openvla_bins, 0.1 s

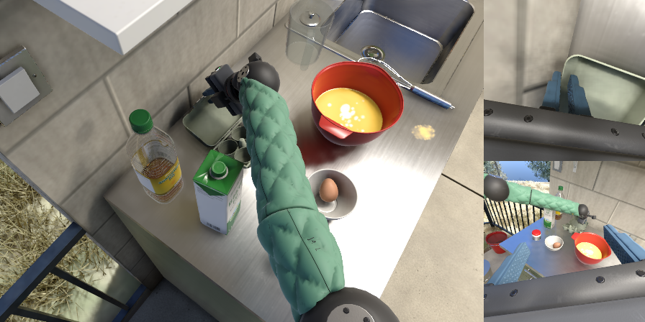R 590 -95 443, -97 1 25, 2 -99 14, 110. L -80 -166 908, -55 -2 84, 57 73 39, 12. Camera 1677, 4 -49 -87

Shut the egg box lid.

128 128 128 128 128 128 255 129 128 126 128 128 128 23
